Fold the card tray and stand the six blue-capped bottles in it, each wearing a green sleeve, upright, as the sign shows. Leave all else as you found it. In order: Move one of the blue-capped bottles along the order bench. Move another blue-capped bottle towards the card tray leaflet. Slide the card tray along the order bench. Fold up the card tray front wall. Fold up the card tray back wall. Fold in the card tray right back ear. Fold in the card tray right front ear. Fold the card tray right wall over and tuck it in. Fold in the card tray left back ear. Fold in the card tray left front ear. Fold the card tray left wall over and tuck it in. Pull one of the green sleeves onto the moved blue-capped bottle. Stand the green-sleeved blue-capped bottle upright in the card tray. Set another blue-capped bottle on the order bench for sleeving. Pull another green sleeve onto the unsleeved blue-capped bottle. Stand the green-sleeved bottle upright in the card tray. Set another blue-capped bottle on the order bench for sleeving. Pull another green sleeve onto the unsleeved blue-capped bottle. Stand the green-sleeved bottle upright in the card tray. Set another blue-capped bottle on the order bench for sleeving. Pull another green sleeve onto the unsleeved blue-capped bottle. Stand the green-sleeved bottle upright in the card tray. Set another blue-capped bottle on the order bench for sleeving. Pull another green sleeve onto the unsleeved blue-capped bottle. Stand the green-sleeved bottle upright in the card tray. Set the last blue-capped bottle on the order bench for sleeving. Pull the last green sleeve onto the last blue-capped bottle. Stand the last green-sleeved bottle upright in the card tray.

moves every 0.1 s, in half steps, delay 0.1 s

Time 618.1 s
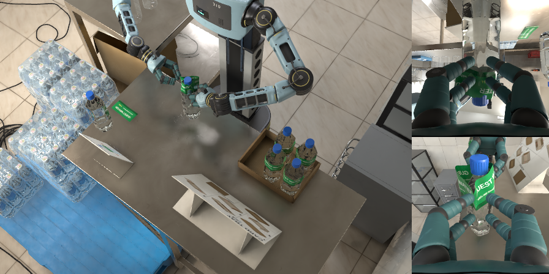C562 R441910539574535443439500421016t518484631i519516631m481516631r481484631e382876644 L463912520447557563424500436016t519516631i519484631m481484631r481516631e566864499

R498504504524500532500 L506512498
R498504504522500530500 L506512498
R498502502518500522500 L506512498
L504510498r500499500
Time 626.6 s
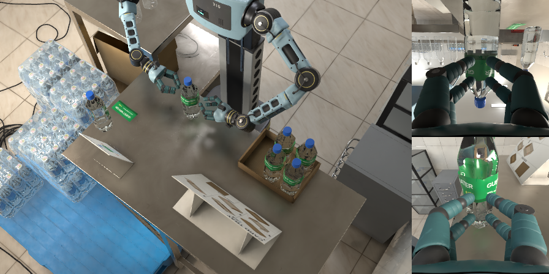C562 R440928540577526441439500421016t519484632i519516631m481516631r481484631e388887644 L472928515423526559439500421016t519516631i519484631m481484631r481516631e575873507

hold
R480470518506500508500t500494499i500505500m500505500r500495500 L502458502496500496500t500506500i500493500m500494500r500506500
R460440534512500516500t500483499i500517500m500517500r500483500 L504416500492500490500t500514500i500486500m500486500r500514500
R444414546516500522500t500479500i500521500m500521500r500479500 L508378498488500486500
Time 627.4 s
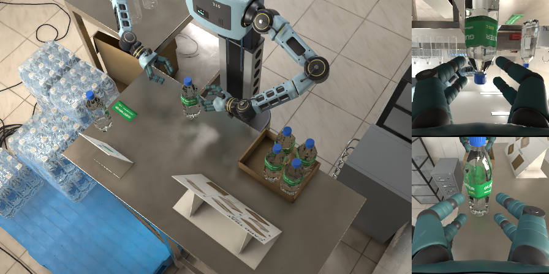C562 R429913548570543443436501423050t519467631i519532632m481532631r481468631e382871652 L473906514426538556439500420043t519530631i519471631m481470631r481530631e581860508

R436412510532560506500i500523499 L496406508470502462500
R416412510536570508500m500514499r500486499 L482424520460502448500
R400412512538578508500 L468432528450502438500
R386414512540584508500 L450438538442500428500e366510416
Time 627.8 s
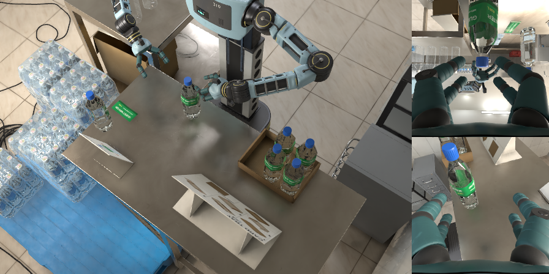C562 R419900549548557433416509447099t519442631i519557631m481557631r481443631e382858660 L473891516438560550438501422044t519530631i519470631m481470631r481530631e582855507

R376418510542588508500 L438444542436498422500e304492404
R368422508542590510500 L430454546434496422500e264468414
R366428508542590510500e480506462 L428464548434496424500
R370436508540586510500e472514440 L436480548438496432500
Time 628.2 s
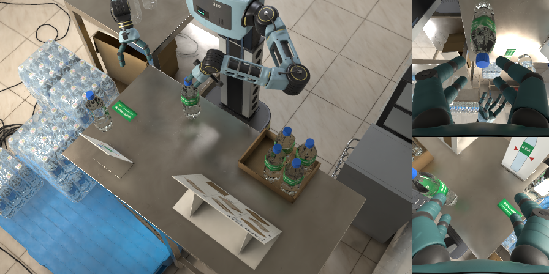C562 R399888550514574434401511491101t519441631i519559631m481559631r481441631e383851663 L464884522469591527438502422044t519530631i519470631m481470631r481530631e558855494

R380444510538580508500e468510426 L448490544446498442500
R396460508534570508500 L468500532462500460500e366448516
R416474506530560508500
R446486504522540506500 L498500508
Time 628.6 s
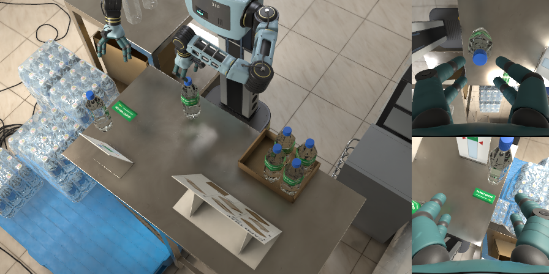C562 R379881552486585449406505533101t519441631i519559631m481559631r481441631e379852654 L456882527498600502439500421044t519530631i519470631m481470631r481530631e526845492

R474494500
R492498500506510502500
hold
hold
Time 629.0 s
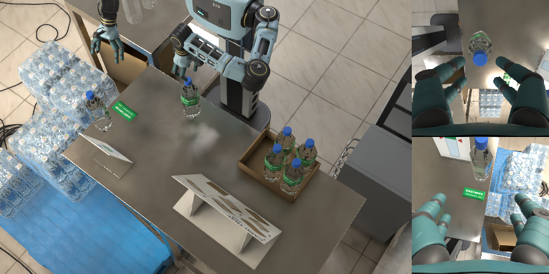C562 R374880552478588458411500546101t519441631i519559631m481559631r481441631e377853648 L456883528500600500439500421044t519530631i519470631m481470631r481530631e522843493

hold
hold
hold
R506500498 L506500498
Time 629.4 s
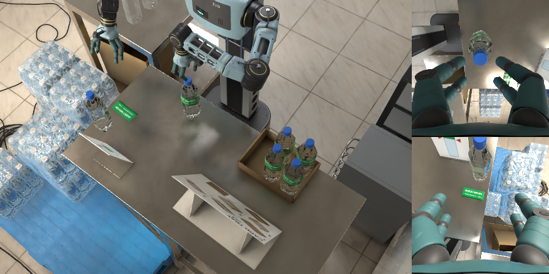C562 R373880552478588458411500547101t519441631i519559631m481559631r481441631e377853648 L456883528500600500439500421044t519530631i519470631m481470631r481530631e522843493

R506500498 L506500498
hold
hold
L504500500
hold
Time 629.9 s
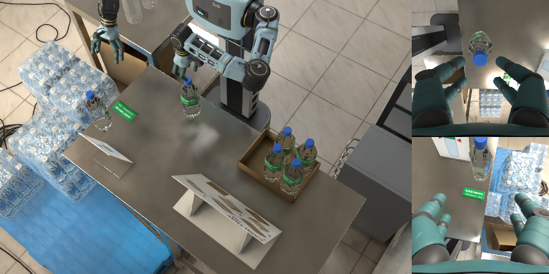C562 R374880552478588458411500546101t519441631i519559631m481559631r481441631e377853648 L456883527500600500439500421044t519530631i519470631m481470631r481530631e522843492

hold
R488528488490490504500 L502534502t500495500i500505500m500505500r500495500
R470558476480480506500 L502564502
R456584466472472510500 L502578502t500499500i500501500m500502500r500499500
R450594464466470512500 L502572502t500498500i500504500m500504499r500496500
R448598462464468512500 L502560502t499500500i500501500m500501500r500500501
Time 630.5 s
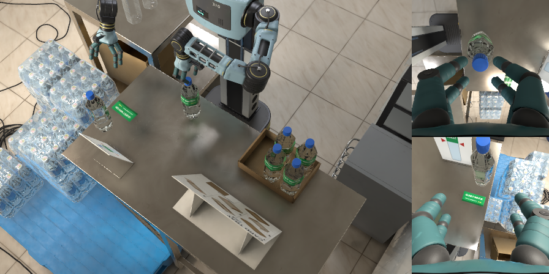C562 R369888547480583449407502538101t519441631i519559631m481559631r481441631e378855652 L456891528500600500439500421037t519527631i519474631m481474631r481527631e523848492

R448600464464468512500 L504552502t500498499i500503499m500504499r500497499
R446598464464468512500 L504536502t500496500i500504500m500504500r500496500
R448594466466470512500 Li500504500m500505500r500495500
R462570474474478510500 Lt500497500i500504500m500504500r500496500
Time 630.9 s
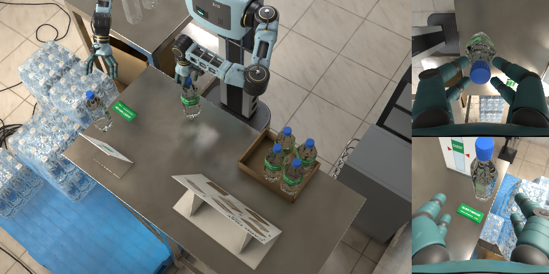C562 R362902542486573433403502523101t519441631i519559631m481559631r481441631e379857654 L456899528500600500439500421032t518524630i519476631m481477631r481524631e523851492

Lt500496500i500504500m500504500r500495500
Lt500496500i500504500m500504500r500495500
Lt500496500i500504500m500504500r500495500
R502500502498500502500 L504500500t500496500i500504500m500504500r500495500
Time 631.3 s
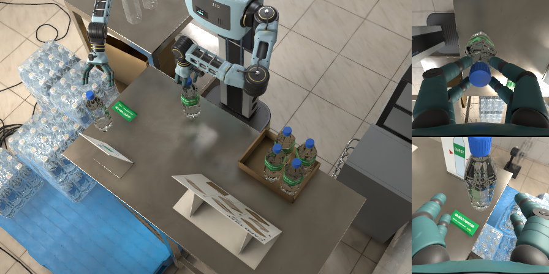C562 R357910538490565425401500513101t519441631i519559631m481559631r481441631e380861653 L456900528500600500439500421021t518519631i519482631m481482631r481518631e523851492

L504500500t500496500i500504500m500504500r500495500
Lt500496500i500504500m500504500r500500501
Lt500496500i500504500m500499500r500501500
Lt500496501i500504501m500499500
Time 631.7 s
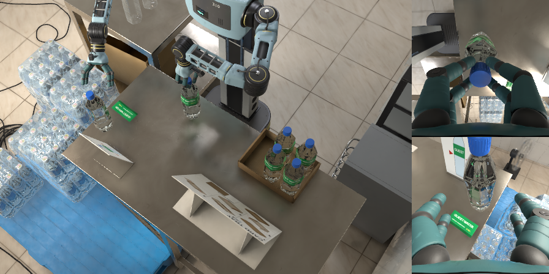C562 R357910538490564424401500513101t519441631i519559631m481559631r481441631e380861654 L456900528500600500439500421012t518514631i519486631m481485631r481516632e523851492

L504500500t500496501i500504501
Lt500495500i500504500
Lt500494500i500506500
R504498500 Lt500494500i500506500
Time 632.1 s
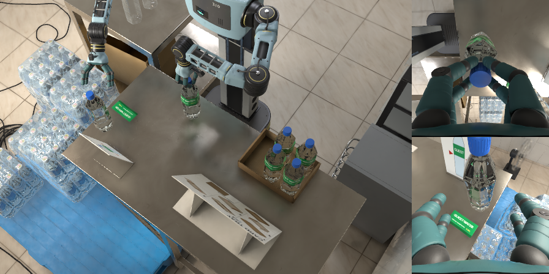C562 R357910538490564424401500513101t519441631i519559631m481559631r481441631e380861654 L456900528500600500439500421003t519509632i519490631m481484631r481516631e523851492

Lt500498499i500504499m500504499r500496499
Lt500499498i500503498
Lt500497498i500505498m500506499r500493499
hold
hold
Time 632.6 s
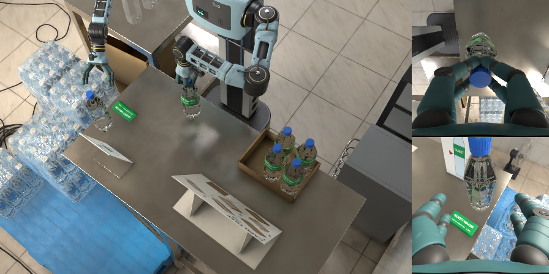C562 R357910538490564424401500513101t519441631i519559631m481559631r481441631e380861653 L456900528500600500439500421000t519507631i519493632m481485631r481515632e523851492

hold
hold
R502498502
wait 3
R500514480498500500500 Lt500495498i500507496m500508497r500492497
R496532460496500500500 Lt500488495i500518491m500519492r500481492
R494548442494500500500 Lt500481489i500528482m500530484r500470483
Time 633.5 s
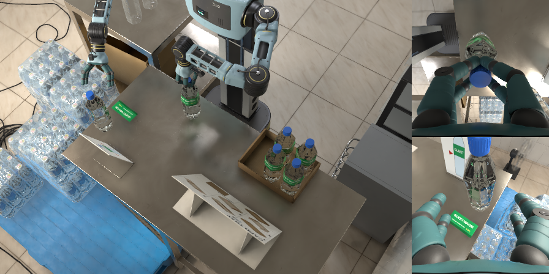C562 R357911538490564424401500513101t519441631i519559631m481559631r481441631e380861653 L456900528500600500439500421000t519507631i519493632m481485631r481515632e523851492

R494552436494500502500 Lt499478487i500533477m500534479r500465478
R494546430 Lt499479487i500533476
R494536426
R494528424
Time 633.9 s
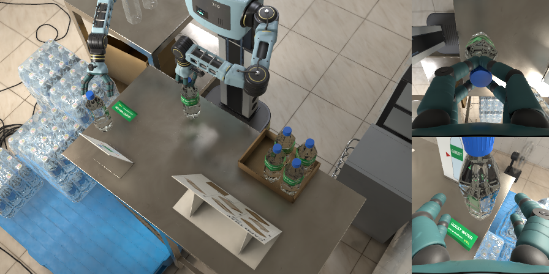C562 R356918528490562422401500513101t519441631i519559631m481559631r481441631e379868644 L456900528500600500439500421000t520504630i519494631m481490630r481511630e523851492

R492522426
R494514444
hold
hold
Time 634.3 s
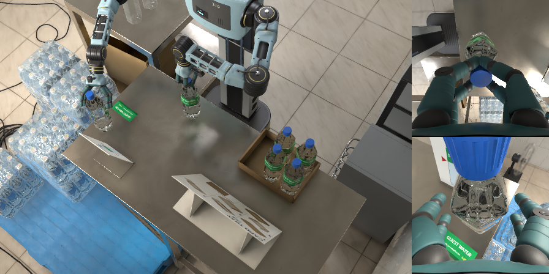C562 R354922517490562422401500513101t519441631i519559631m481559631r481441631e379873633 L456900528500600500439500421000t520504630i519494631m481491630r481511630e523851492

Rt500504500i500495500m500495500r500505500
hold
Rt500504500i500495500m500495500r500505500
Rt500504500i500495500m500495500r500505500
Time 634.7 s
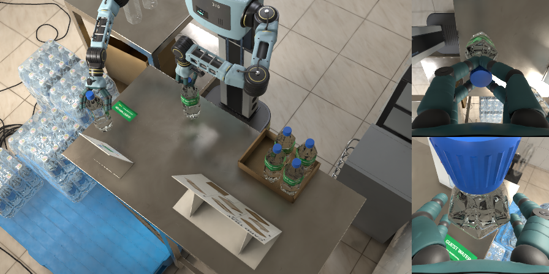C562 R354923515490562422401500513095t519444631i519555631m481555631r481445631e380874631 L456900528500600500439500421000t520504630i519494631m481491630r481511630e523851492

Rt500504500i500495500m500495500r500505500
Rt500504500i500495500m500495500r500505500
Rt500504500i500495500m500495500r500505500
Rt500504500i500495500m500495500r500505500
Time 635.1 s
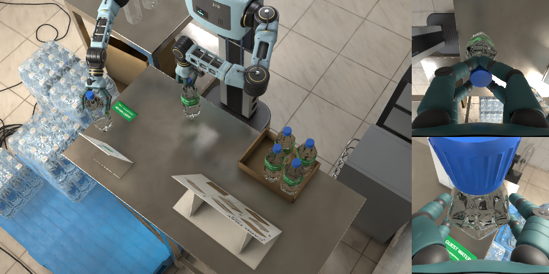C562 R354923515490562422401500513082t519450631i519549631m481549631r481451631e380874631 L456900528500600500439500421000t520504630i519494631m481491630r481511630e523851492

Rt500504500i500495500m500495500r500505500
Rt500504500i500495500m500495500r500505500
Rt500504500i500495500m500495500r500505500
Rt500504500i500495500m500495500r500505500
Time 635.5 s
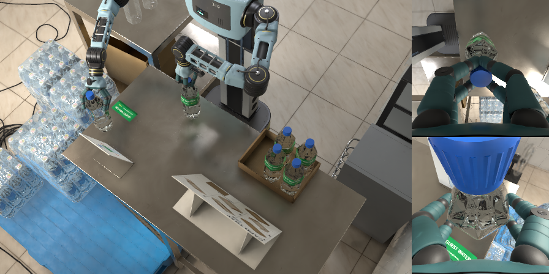C562 R354923515490562422401500513073t519454631i519544631m481544631r481456631e380874631 L456900528500600500439500421000t520504630i519494631m481491630r481511630e523851492

Rt500504500i500495500m500495500r500499500
Rt500504500i500499500m500495500r500499500
Rt500506500i500490500m500490500r500511500
Rt500520497i500469494m500470494r500533495
Rt500533492i500452483m500453483r500550484
Rt500536490i500448478m500448478r500553479
R504498502r500552480
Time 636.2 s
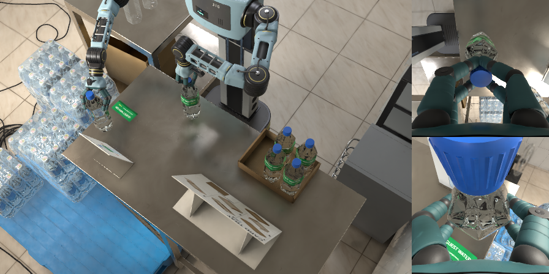C562 R354923515490562422401500513063t519460631i519539631m481539631r481459631e380874631 L456900528500600500439500421000t520504630i519494631m481491630r481511630e523851492

hold
Rt499534491
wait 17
L502498502
hold
hold
hold
L504480500
R502496502 L504462500
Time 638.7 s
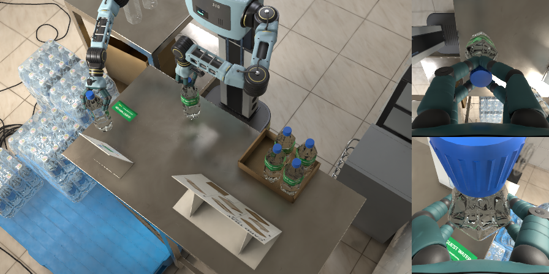C562 R354923515489562422401500513063t519460631i519539631m481539631r481459631e380874631 L456900528500600500439500421000t520504630i519494631m481491630r481511630e523851492

R502484502 L502444500t499478486i500535474m500532478r500466478
R504470504 L502434502t498476483i500538469m500535474r500463473
R522464512498494500500 L506422500500504500500t498473481i500541465m500538470r500460469
R546460520496486500500 L514418494500506500500t498472480i500542463m500538468r500459467
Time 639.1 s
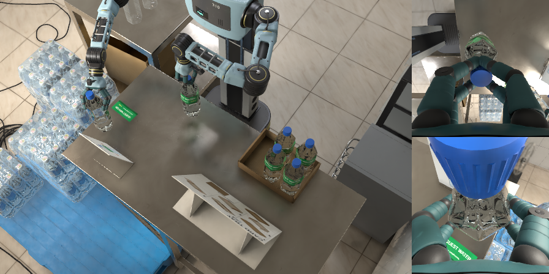C562 R354922515490563423401500513063t519460631i519539631m481539631r481459631e379874631 L456894527500600500439500421000t520504630i519494631m481492630r481511630e523849492

R574466530498480500500 L532418480500510500500i500542462m500538468e528460496
R594466534498474500500 L550426464500512500500e554454494
R610470532500470500500 L566436444500516500500e576458494
R620474528500466500500 L578446428500516500500e594476494
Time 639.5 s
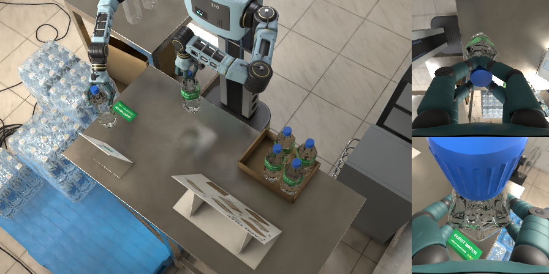C562 R362918519496562421400500505063t519460631i519539631m481539631r481459631e379871637 L459883525500600500435500424000t520503630i519494631m481493629r481510630e527843492

R630480522500464500500 L588458416502518500500e606492498
R640482518500462500500 L596468408500520500500e612502504
R648484518500460500500 L604478404500520498500e618512510
R654486516500458500500 L610486400500522498500e618516518
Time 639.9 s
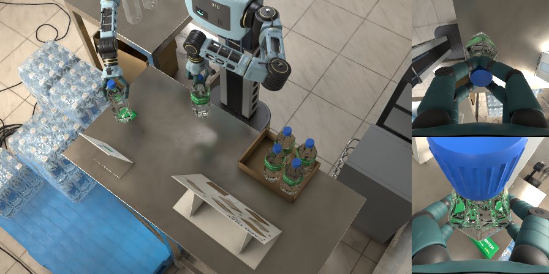C562 R383915523512562422401500485063t518460631i519539631m481539631r481459631e379870642 L473876511499600500428500431000t520503630i519494631m481493629r481510630e547841492

R658488514500456500500 L612492398500522498500e616516526
R660490510500456498500 L612496396500522500500
R660492508500456498500e500518462 L612500396500522500500
R658494506498456498500e502522454 L610502396498522500500
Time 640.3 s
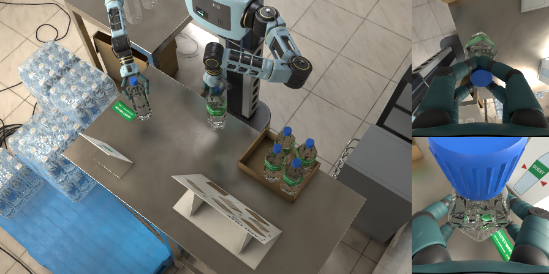C562 R404914524526562426406499466063t518460631i519539631m481539631r481459631e379871641 L487875497500600501421500439000t520503630i519494631m481493629r481510630e561843495

R654496506498456500500e504524446 L608504398498522498500
R650498504498458500500e508528440 L606504402498520498500t498473480
R644498504500460500500e512530434 L602506408498520498500
R636500502500462498500e514530430 L596506412498518500500
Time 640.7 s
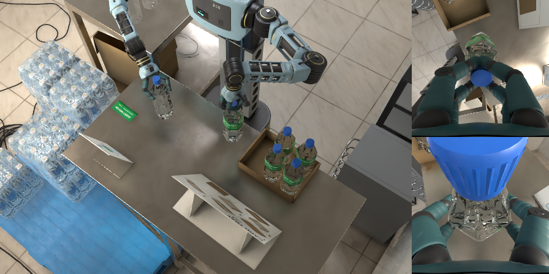C562 R428915525542562434416500446063t518460631i519539631m481539631r481459631e380874634 L504877480500600501414500448000t520503630i519494631m481493629r481510630e574845501

R626502504500464498500e518530430 L590508418498518500500
R614504502500468498500e520528434 L582508424498516500500
R600506504500472500500e522524438 L572508434498514500500
R586508502498476500500e522522444 L560508446498512498500
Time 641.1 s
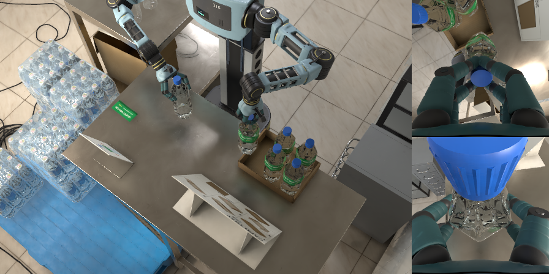C562 R448916524555562444428500431063t518460631i519539631m481539631r481459631e382879624 L518879467499600501410500457000t520503629i519494631m481493629r481510630e581846506

R558518504498482500500e518520462 L540506466
R532526506e514516478
R512528508
R502522508 L502492504500502500500
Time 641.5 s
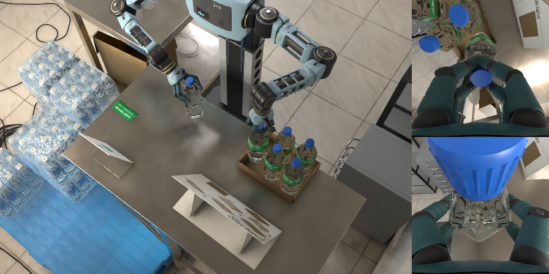C562 R460919524560562449436500423063t519460631i519539631m481539631r481459631e385883617 L526881459500600500408500461000t520503629i519494631m481493629r481510630e582846507

R500514506
R498510506
hold
hold
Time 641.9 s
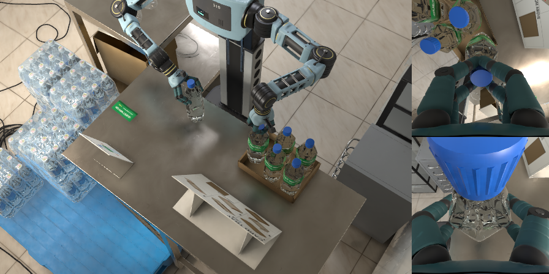C562 R460923524561561450437500423063t519460631i519539631m481539631r481459631e386884617 L526881459500600500407500462000t520503629i519494631m481493629r481510630e582846507

hold
hold
hold
hold
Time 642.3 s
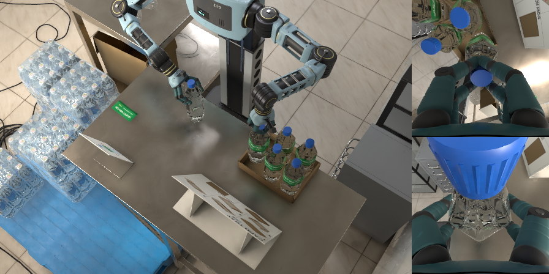C562 R460923524561561450437499423063t519460631i519539631m481539631r481459631e386884617 L527881459500600500407500462000t520503629i519494631m481493629r481510630e582846507

L498492506
L494490508
hold
L494490508
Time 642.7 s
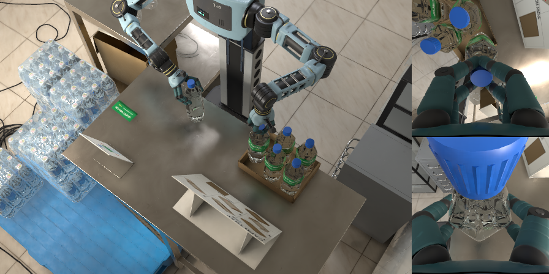C562 R460923524561561450436499423063t519460631i519539631m481539631r481459631e386884617 L526881459500600500407500462000t520503629i519494631m481493629r481510630e582846507

hold
hold
hold
R498494506
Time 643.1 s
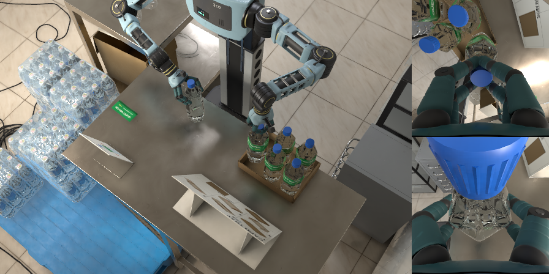C562 R460923524561561450436499423063t519460631i519539631m481539631r481459631e386884617 L526881459500600500407500462000t520503629i519494631m481493629r481510630e582846507

hold
hold
hold
R498494506
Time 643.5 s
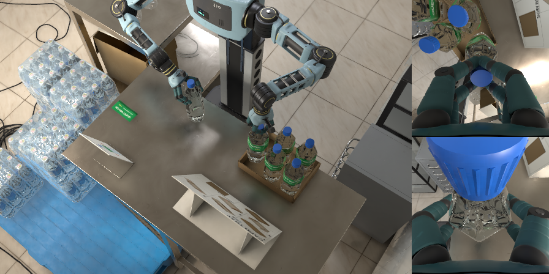C562 R460923524561562450436500423063t519460631i519539631m481539631r481459631e386884617 L526881459500600500407500462000t520503629i519494631m481493629r481510630e582846507

hold
Li500541462
Lt498474480
Lt498475480i500540462
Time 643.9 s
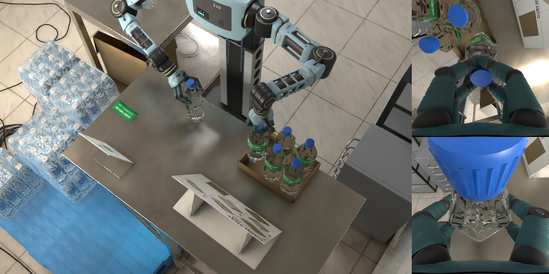C562 R460922524561562450436500423063t519460631i519539631m481539631r481459631e386884618 L526881459500600500407500462000t520503629i519494631m481493629r481510630e582846507

Lt498476480i500539462
hold
Lt498477481i500538463
Lt498478481i500537464
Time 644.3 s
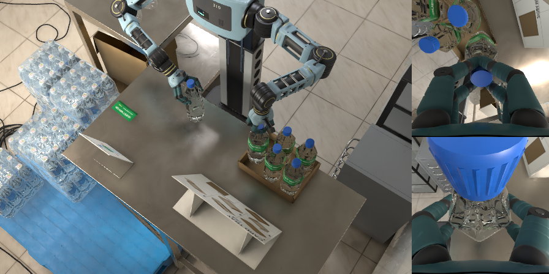C562 R460922524561562450436500423063t519460631i519539631m481539631r481459631e386884618 L526881459500600500407500462000t520503628i519494630m481493629r481510630e582846507

R500498506t500523496i499464490m499463490r499536491 L500492506498500500500t498477482
Rt500505500i500491500m500491500r500509500 L500496506496500498500i500538465
Rt500499500i500502500m500502500r500499500 L500498504494500496500t498476483i500539466
Rt500497500i500503500m500503500r500497500 L500498504t498475483
